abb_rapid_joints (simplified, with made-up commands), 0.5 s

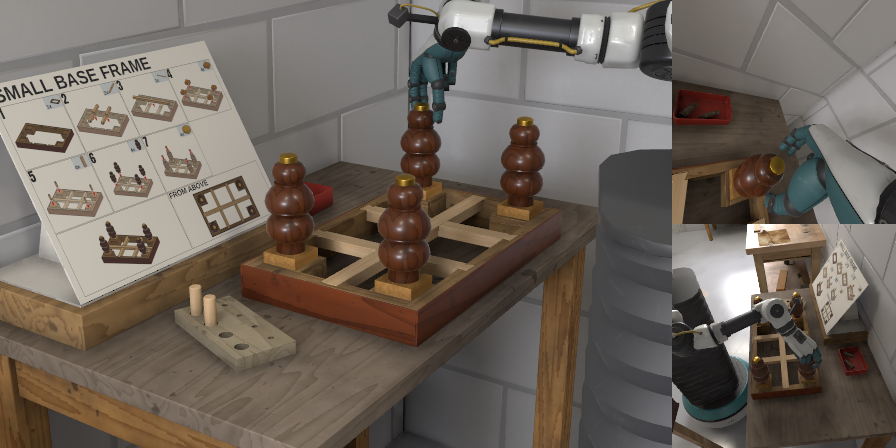R joints 5 62 92 29 -78 64, 421 -632 194, 0 0 -100, 50 -87 0, 64, tips 15 8 124, 24 86 126, 6 87 126, -10 40 66, -21 39 60. Torso joints 404. Base. Camera 179 949 566, 23 -91 -34, -97 -24 -1
MoveAbsJ [4.8,62.1,91.8,28.9,-77.7,63.6], v10, fine, tool0;
g_MoveTo 63.7;
Set_thumb [14.7,7.7,124.5];
Set_index [23.8,86.1,125.6];
Set_middle [5.9,86.6,125.7];
Set_ring [-9.8,40.2,66.4];
Set_little [-21.1,38.8,59.5];
Set_torso [404.4];
Set_base [0.0,0.0,0.0];

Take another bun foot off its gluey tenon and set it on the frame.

MoveAbsJ [7.9,65.2,95.5,37.0,-75.7,51.2], v150, fine, tool0;
g_MoveTo 54.3;
Set_thumb [14.9,14.2,124.5];
Set_index [23.7,82.4,125.6];
Set_middle [5.9,82.1,125.6];
Set_ring [-9.8,40.2,65.5];
Set_little [-20.9,39.0,59.1];
Set_base [-0.1,0.0,0.0];
